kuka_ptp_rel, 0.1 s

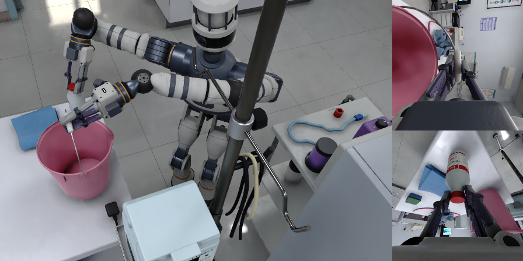R joints 152 88 93 119 -82 -103 32, 346 -395 1045, 53 0 -85, -1 100 0, 30. L joints 141 -12 84 56 -119 -38 151, 579 -227 1194, 82 -55 -17, 13 -13 98, 13. Torso joints 402. Camera 1047 254 1966, -60 -16 -78, -37 93 8

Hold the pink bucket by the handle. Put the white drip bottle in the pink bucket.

R: PTP_REL {A1 0.07, A2 -0.80, A3 0.02, A4 -0.76, A5 0.01, A6 -0.10, A7 0.05}
R: GRIP(0.0)
L: PTP_REL {A1 -0.13, A2 0.45, A3 0.16, A4 0.20, A5 0.49, A6 0.50, A7 -0.80}
L: GRIP(0.0)
